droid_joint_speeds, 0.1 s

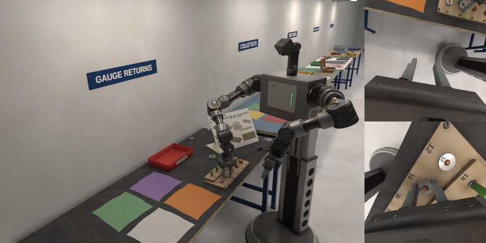R joints 74 10 -117 82 -58 -12 90, 476 -107 29, 0 0 -100, 95 -31 0, 37. L joints 99 44 -123 111 -43 -2 85, 502 233 213, 12 -32 -94, -94 -35 0, 42. Torso joints 926. Base. Camera 1478 1082 985, -47 -81 -34, -86 51 -5

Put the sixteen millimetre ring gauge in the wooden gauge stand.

[0.00, -0.01, 0.00, -0.01, 0.00, 0.01, -0.01, 0.55, 0.00, 0.00, 0.00, 0.00, 0.00, 0.00, 0.00, 0.62, 0.000, 0.000, 0.000, 0.00]
